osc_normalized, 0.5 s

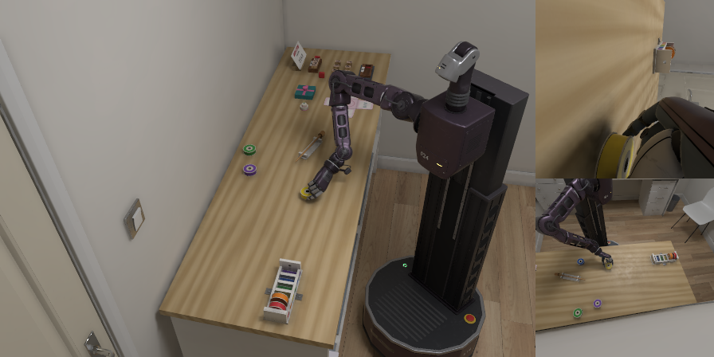R 342 -367 845, 51 -52 -69, 71 70 0, 32, tips 13 9 105, 13 70 105, 5 37 57, -8 34 52, -17 33 47. Base. Camera 1276 811 2271, -40 -63 -67, -81 58 -7

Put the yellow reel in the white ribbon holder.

[0.221, 0.187, 0.228, 0.339, -0.017, -0.315, 0.56, 0.000, 0.000, 0.000, 0.000, 0.000, 0.000, 0.000, 0.000, -0.010, 0.001, -0.001, -0.009, -0.004, 0.000, -0.014, 0.000, 0.000, 0.000]
